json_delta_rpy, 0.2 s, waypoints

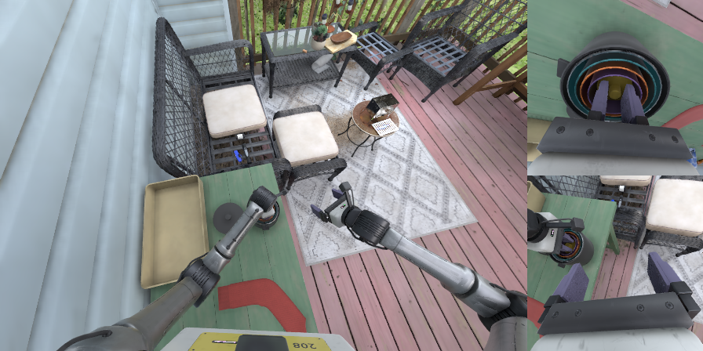R 400 -217 244, 59 44 -68, 60 -80 0, 94. L 396 6 92, 0 -1 -100, -91 -41 0, 23. Base. Camera 219 2 873, 40 1 -92, 4 -100 0

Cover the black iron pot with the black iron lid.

{"right": {"position": {"x": 0.4, "y": 1.1, "z": -0.4}, "rotation": {"roll": -0.2, "pitch": 0.2, "yaw": 0.2}}, "left": {"position": {"x": -0.4, "y": 10.0, "z": 30.0}, "rotation": {"roll": 0.5, "pitch": 0.3, "yaw": 0.5}, "grip": 0.49}}
